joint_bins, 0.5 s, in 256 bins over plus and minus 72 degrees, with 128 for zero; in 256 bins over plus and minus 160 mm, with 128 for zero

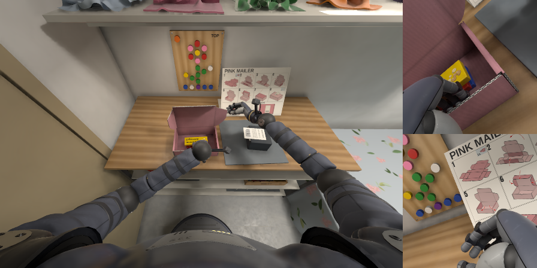R joints 37 36 -45 78 65 -20 56, 688 -153 929, 28 84 -47, 95 -32 0, 11, tips 15 34 125, 21 60 125, 4 59 125, -13 60 122, -27 62 109. L joints 25 9 -57 100 -2 -89 59, 465 -13 815, -7 1 -100, -100 -3 7, 52, tips 15 -13 125, 21 -80 126, 4 -80 125, -13 -80 122, -28 -82 110. Torso joints 745. Base. Head 0 53. Camera 124 -1 1449, 61 0 -80, 0 -100 0

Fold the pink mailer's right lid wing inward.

119 126 135 139 110 123 141 27 128 128 128 128 128 128 128 128 128 128 128 128 128 128 128 127 128 127 124 127 133 129 138 128 128 128 128 128 128 128 128 128 128 128 128 128 128 128 128 128 128 128 128 128
